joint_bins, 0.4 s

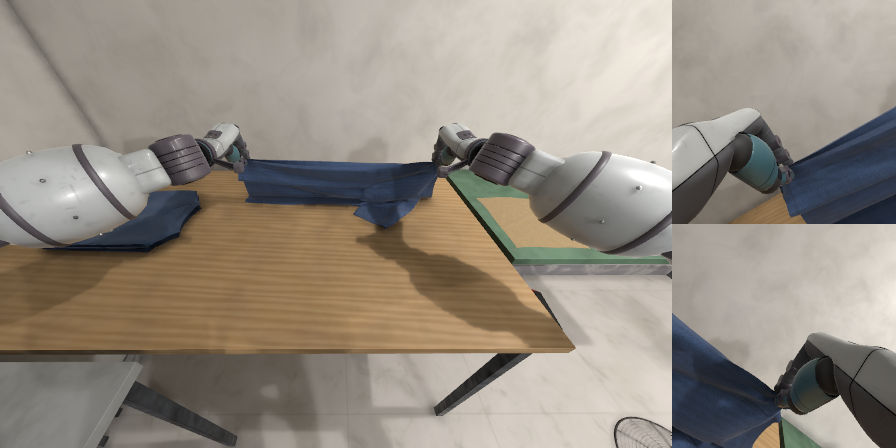R joints 102 60 -65 108 15 -51 61, 912 -315 183, 64 -9 -76, 77 8 63, 0, tips 20 46 154, 30 61 154, 6 61 155. L joints 111 60 -76 109 14 -50 74, 914 285 185, 64 0 -77, -77 0 -64, 0, tips 23 -46 153, 30 -64 155, 6 -60 153. Torso joints 292. Base. Head 0 40. Camera 260 0 471, 76 0 -64, 0 -100 0

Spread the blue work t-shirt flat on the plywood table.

143 116 127 109 149 126 108 0 128 128 128 128 128 128 128 128 128 144 118 124 109 151 131 111 0 128 128 128 128 128 128 128 128 128 128 128 128 128 128 128
